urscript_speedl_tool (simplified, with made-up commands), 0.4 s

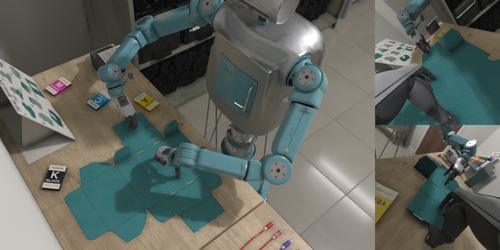R -173 1159 945, 3 100 -6, 52 -7 -85, 28, tips 16 17 108, 16 75 107, 6 44 75. L -18 1155 743, -1 100 0, 74 1 -68, 69, tips 16 12 122, 15 -102 125, 6 -43 74. Base. Camera 1169, 4 77 63, 100 -5 0

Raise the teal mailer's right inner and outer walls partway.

right: speedl(in_tool([0.009, 0.106, -0.095, 0.00, 0.00, 0.00]), a=5)
right: rq_move(190)
right: set_thumb([0.000, 0.003, -0.001])
right: set_index([0.000, 0.000, 0.000])
right: set_middle([0.000, 0.000, 0.000])
left: speedl(in_tool([0.000, 0.000, 0.000, 0.00, 0.00, 0.00]), a=5)
left: rq_move(118)
left: set_thumb([0.000, 0.000, 0.000])
left: set_index([0.000, 0.000, 0.000])
left: set_middle([0.000, 0.000, 0.000])
set_base([0.000, 0.000, 0.000])
